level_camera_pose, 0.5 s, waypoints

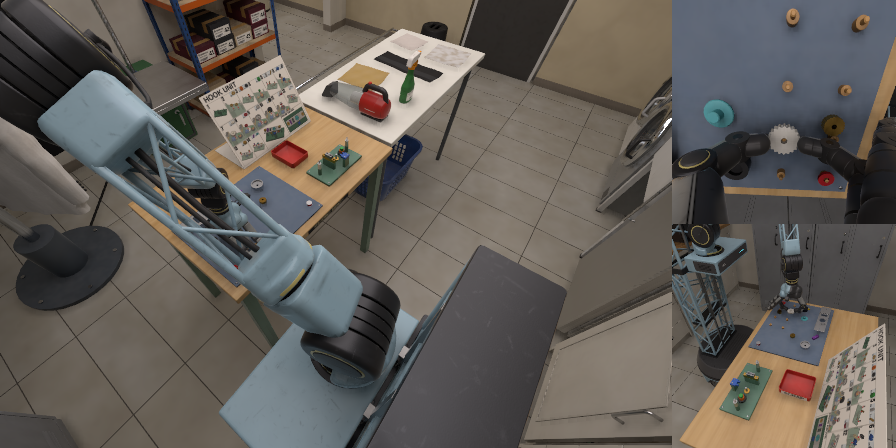R -331 845 549, 0 100 0, 80 0 -61, 32, tips 0 -29 158, 30 121 160, 0 26 160, -30 125 157. Base. Camera 863, 0 81 59, 100 0 0
R417711387500600500580500439032t500500500i500500500m500500500r500500500 B500500500

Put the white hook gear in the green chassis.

R417711387500600500580500439017t500502499i500492507m500494499r500488509
